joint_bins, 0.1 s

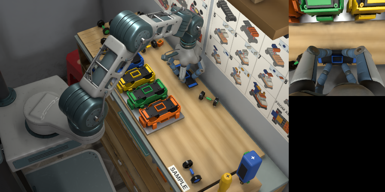R joints 50 -68 40 80 1 58 -30, 615 22 56, 3 0 -100, 67 74 3, 50, tips 0 -33 157, 33 0 157, 0 36 157, -36 0 158. Torso joints 545. Base. Camera 51 -813 1135, 26 57 -78, 91 -42 0

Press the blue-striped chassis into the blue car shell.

128 121 116 135 130 133 155 56 128 128 128 128 128 128 128 128 128 128 128 128 128 128 128 128
